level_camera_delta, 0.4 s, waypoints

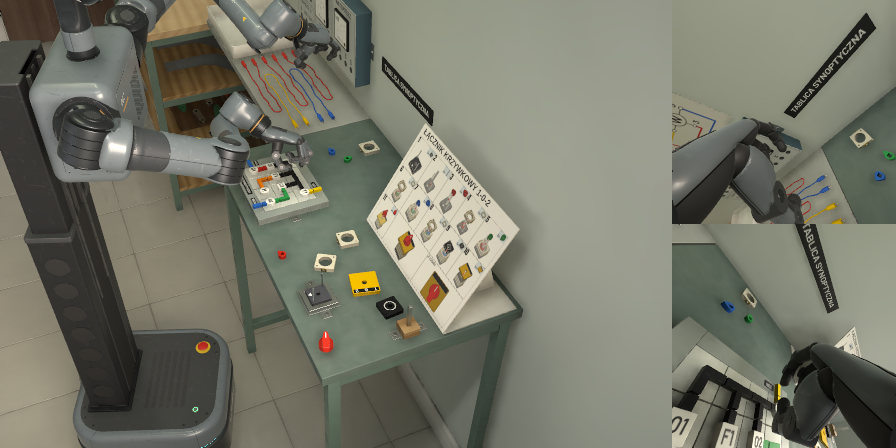R -114 1223 1564, 22 90 -39, 98 -20 10, 6, tips 17 30 107, 25 63 109, 6 44 75, -13 40 67. L -61 1000 1743, -10 94 32, -84 10 -53, 38, tips 17 -9 116, 27 -84 117, 6 -43 74, -13 -40 67. Camera 1292, 0 67 74, 100 1 0

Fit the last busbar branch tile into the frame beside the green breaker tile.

R500440440502483506531t500479507i502521508m500500500r500500499 L500500499t500500500i500500500m500500500r500500499
